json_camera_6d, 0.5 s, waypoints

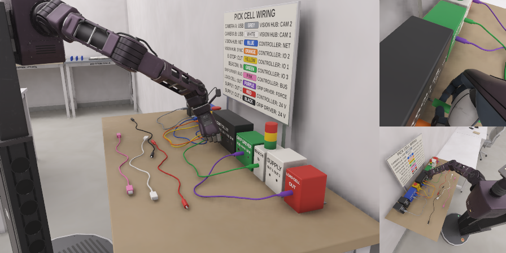R 103 49 1120, 31 66 68, 22 65 -73, 2, tips 15 26 90, 16 44 92, 5 38 52, -9 36 47, -18 35 43. Base. Camera 417, -2 -95 -30
{"arm": {"position": [0.103, 0.049, 1.120], "rotation": [0.923, -0.381, -0.054, 0.225, 0.648, -0.728], "gripper": 0.002, "thumb": [0.015, 0.026, 0.090], "index": [0.016, 0.044, 0.092], "middle": [0.005, 0.038, 0.052], "ring": [-0.009, 0.036, 0.047], "little": [-0.018, 0.035, 0.043]}, "base": [0.000, 0.000, 0.000]}

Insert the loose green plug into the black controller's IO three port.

{"arm": {"position": [0.108, 0.046, 1.123], "rotation": [0.920, -0.384, -0.071, 0.215, 0.650, -0.729], "gripper": 0.000, "thumb": [0.017, 0.041, 0.084], "index": [0.019, 0.030, 0.082], "middle": [0.005, 0.038, 0.052], "ring": [-0.009, 0.036, 0.046], "little": [-0.018, 0.034, 0.044]}, "base": [0.000, 0.000, 0.000]}
